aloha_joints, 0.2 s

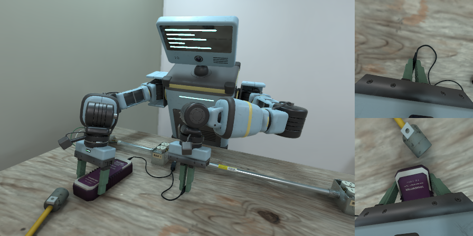R joints 107 20 -71 64 -115 92 47, 674 -164 24, 21 -3 -98, -11 -99 0, 78. L joints 117 23 -87 85 -100 89 57, 588 98 44, 18 2 -98, -8 -100 -3, 8. Torso joints 402. Base. Camera 1044 216 379, -91 -31 -27, -34 94 7
[2.042, 0.394, -1.520, 1.484, -1.742, 1.554, 1.003, 0.07, 1.863, 0.344, -1.235, 1.117, -2.003, 1.598, 0.817, 0.71, 0.402, 0.000, 0.000, 0.000]

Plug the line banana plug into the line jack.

[2.031, 0.379, -1.499, 1.452, -1.686, 1.528, 0.626, 0.00, 1.864, 0.339, -1.234, 1.104, -1.998, 1.603, 0.810, 0.62, 0.402, 0.000, 0.000, 0.000]
